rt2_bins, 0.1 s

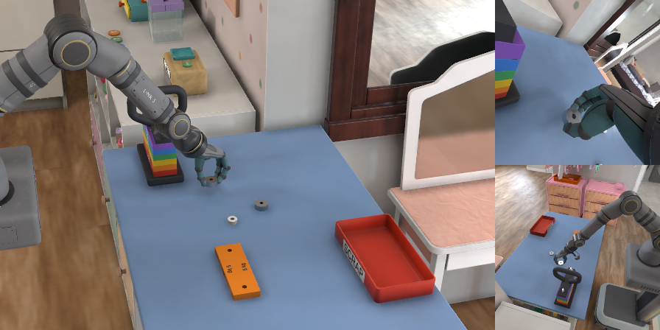R 575 114 43, 0 0 -100, 95 33 0, 24, tips 13 20 104, 20 57 105, 5 56 105. Base. Camera 202 -1485 1081, 24 82 -52, 96 -27 2

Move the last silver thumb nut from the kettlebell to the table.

0 128 128 124 128 128 128 226 128 126 128 128 128 128 128 128 128 128 128 128
